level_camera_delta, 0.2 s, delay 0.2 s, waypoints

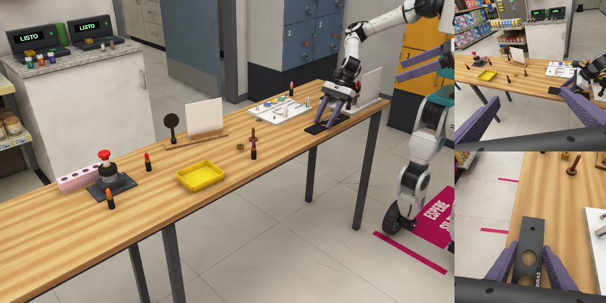R 367 712 1408, -45 82 -35, -62 -1 78, 53. L 527 401 1130, -77 50 39, 45 0 89, 128. Base. Camera 1531, -2 51 86, 100 4 0

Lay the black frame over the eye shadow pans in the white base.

R500493500500500500490 L500500500500500500500 B500500500
